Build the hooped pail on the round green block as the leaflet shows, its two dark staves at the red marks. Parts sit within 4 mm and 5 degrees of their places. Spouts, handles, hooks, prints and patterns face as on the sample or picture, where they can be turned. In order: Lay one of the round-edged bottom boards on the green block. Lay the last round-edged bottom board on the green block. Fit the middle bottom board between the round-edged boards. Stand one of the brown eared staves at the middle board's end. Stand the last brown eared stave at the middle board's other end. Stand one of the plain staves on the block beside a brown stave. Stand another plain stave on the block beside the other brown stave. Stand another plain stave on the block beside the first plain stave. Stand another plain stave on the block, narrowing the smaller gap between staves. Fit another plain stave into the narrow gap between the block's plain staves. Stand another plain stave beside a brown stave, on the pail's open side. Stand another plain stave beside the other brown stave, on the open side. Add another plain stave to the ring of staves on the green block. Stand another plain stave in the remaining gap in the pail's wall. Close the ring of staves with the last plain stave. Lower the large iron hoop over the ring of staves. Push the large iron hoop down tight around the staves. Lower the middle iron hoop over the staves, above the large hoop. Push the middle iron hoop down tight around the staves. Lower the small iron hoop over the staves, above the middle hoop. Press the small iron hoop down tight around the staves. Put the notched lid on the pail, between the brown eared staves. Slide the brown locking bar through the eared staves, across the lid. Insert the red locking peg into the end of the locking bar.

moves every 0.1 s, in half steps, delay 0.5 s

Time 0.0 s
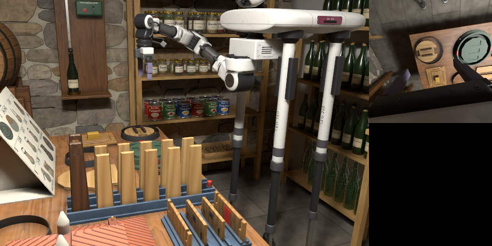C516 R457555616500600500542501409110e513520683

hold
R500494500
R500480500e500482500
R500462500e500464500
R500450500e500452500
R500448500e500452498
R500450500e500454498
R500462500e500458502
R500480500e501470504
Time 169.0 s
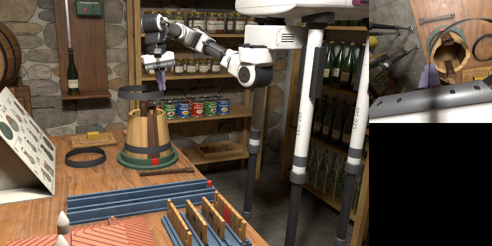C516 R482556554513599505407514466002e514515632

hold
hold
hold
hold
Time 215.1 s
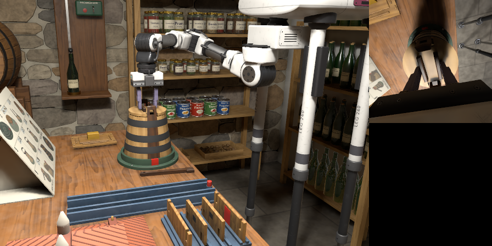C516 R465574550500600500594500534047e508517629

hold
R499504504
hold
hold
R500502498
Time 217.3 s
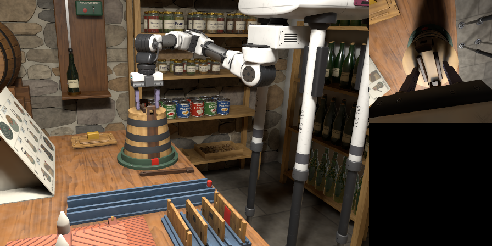C516 R465574550500600500594500534060e509517629

R560484452500434500500
R576528440500430500500
R581554437500432500500
R585568436500434500500
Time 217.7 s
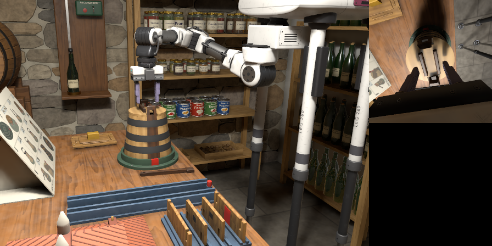C516 R466563549500600500591500542060e509513628

R585570436500436498500
R582576439500436498500
R577580442500436500500e452544448
R566594451500438500500e455554449
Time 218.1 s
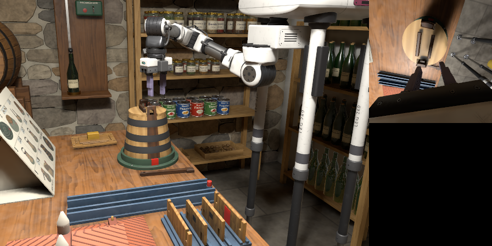C516 R479562540499600500563500578044e504516625

R552602461498440499500e463562458
R533598475498450499500
R518586488498462500500
R507562494500478500500
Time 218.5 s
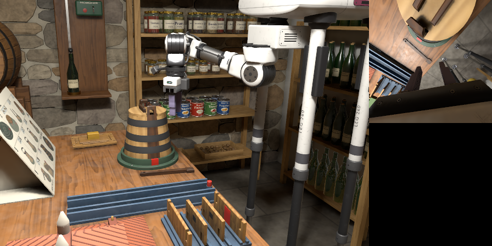C516 R495577527500600501522499598044e495523616

R501538498500490500500
R500516500
hold
hold
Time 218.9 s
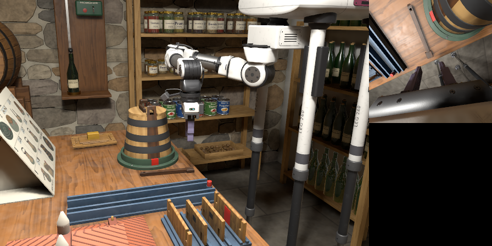C516 R504597520500600500483500599044e489534609

hold
hold
R498526500
R498552499
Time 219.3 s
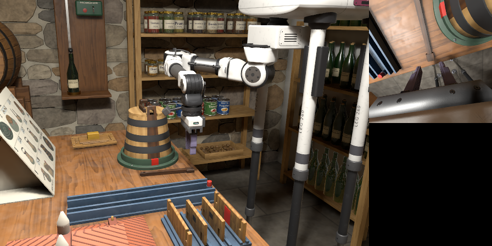C516 R505604520500600500476500597044e489537608

R498574499500502500500
R500578500
R500564500
R500542500
R500522500
